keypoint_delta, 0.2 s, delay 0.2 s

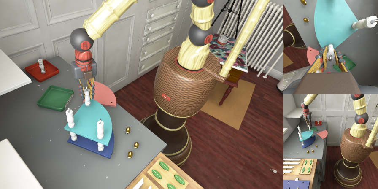R -162 661 636, 1 100 0, -85 1 -52, 23. Base. Camera 1628, 10 70 71, 99 -14 0

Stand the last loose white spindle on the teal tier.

R500501499520499513480500489 B500500500
